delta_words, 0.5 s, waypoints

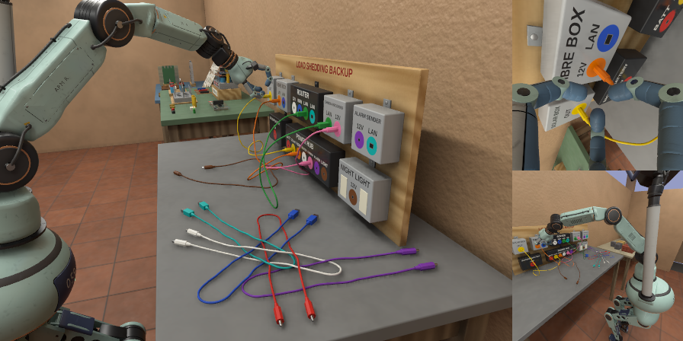R 23 173 1242, 69 65 32, -69 73 -1, 27, tips 0 -21 133, 19 11 133, -19 11 133. Base. Camera 424, -1 35 93, 100 4 0

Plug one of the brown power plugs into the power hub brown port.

R left 86 up 6 near 21 tipaway 0 open 1t500500500i500501500m500500500 B500500500
